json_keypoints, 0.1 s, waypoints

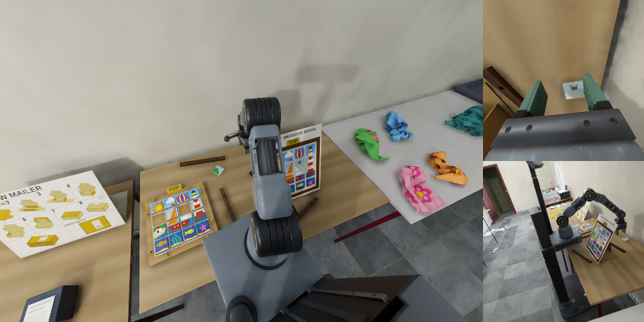R 542 -189 58, 0 0 -100, 100 -8 0, 62. Base. Camera 5 130 753, 53 -29 -80, -48 -88 0
{"arm": {"points": [542.3, -189.3, 178.1, 501.1, -186.1, 58.1, 583.2, -192.8, 58.0]}, "base": [0.0, 0.0, 0.000]}

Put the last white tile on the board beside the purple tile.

{"arm": {"points": [552.6, -244.3, 166.7, 512.7, -241.5, 46.3, 594.7, -249.0, 47.0]}, "base": [0.2, 0.0, 0.000]}
